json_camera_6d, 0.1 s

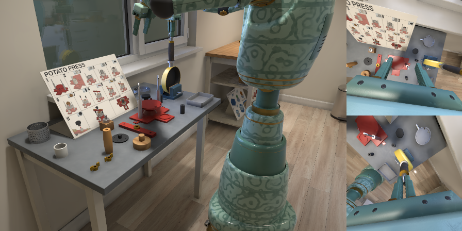R -10 -437 1399, 0 91 42, -55 -35 76, 8. L -148 -380 1182, -29 77 57, 55 -35 76, 60. Base. Camera 1312, 1 -91 -42
{"right": {"position": [-0.010, -0.437, 1.399], "rotation": [-0.836, 0.231, -0.498, -0.549, -0.352, 0.758], "gripper": 0.008}, "left": {"position": [-0.148, -0.380, 1.182], "rotation": [-0.779, -0.536, 0.326, 0.555, -0.345, 0.757], "gripper": 0.060}, "base": [0.000, 0.000, 0.000]}

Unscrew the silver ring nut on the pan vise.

{"right": {"position": [-0.011, -0.437, 1.401], "rotation": [-0.913, 0.164, -0.373, -0.407, -0.382, 0.829], "gripper": 0.034}, "left": {"position": [-0.149, -0.380, 1.182], "rotation": [-0.779, -0.536, 0.326, 0.554, -0.346, 0.757], "gripper": 0.060}, "base": [0.000, 0.000, 0.000]}
